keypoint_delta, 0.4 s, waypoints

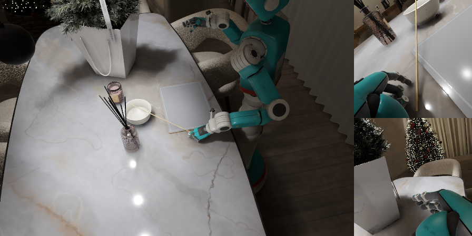R 33 693 1127, -86 32 -41, -42 1 91, 63, tips 10 -8 81, 14 69 82, 3 70 83, -8 70 80, -19 69 68. L 65 927 679, -8 94 33, 97 0 25, 45, tips 8 7 78, 10 -66 79, 4 -29 49, -7 -27 43, -14 -26 39. Camera 933, -2 77 64, 100 2 0

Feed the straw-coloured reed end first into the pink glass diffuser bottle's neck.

R499500500501501501501501501 L501497499494501499502500502t501498501i500499500m500500500r500499500l500500499
